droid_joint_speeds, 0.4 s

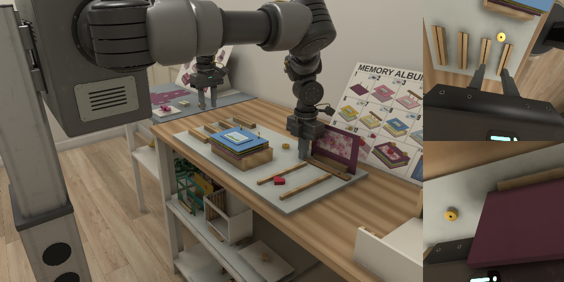R joints 90 10 -127 66 -55 14 -29, 609 -169 26, 0 1 -100, 0 -100 -1, 0. L joints 100 23 -114 110 -68 2 85, 480 171 133, 0 0 -100, -100 1 0, 36. Torso joints 787. Base. Camera -115 -812 512, 47 78 -41, 84 -54 -5

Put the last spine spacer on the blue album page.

[0.00, 0.05, -0.01, 0.02, 0.01, -0.01, -0.03, 1.00, 0.00, 0.00, 0.00, 0.00, 0.00, 0.00, 0.00, 0.67, 0.000, 0.000, 0.000, 0.000]
